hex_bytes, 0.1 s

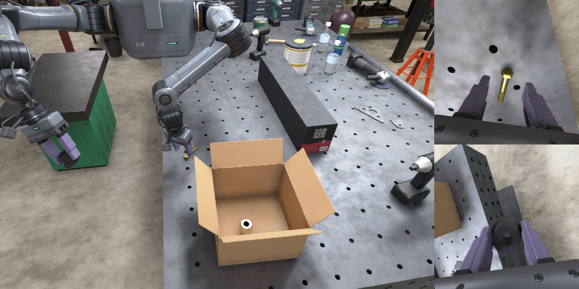R -423 535 544, 36 91 -22, -93 37 -2, 44. L -133 742 798, 11 97 20, -88 0 48, 51. Base. Camera 811, 0 67 74, 100 0 0

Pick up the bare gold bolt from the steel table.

8008008008008008009318278028817FC8557FD988800800800
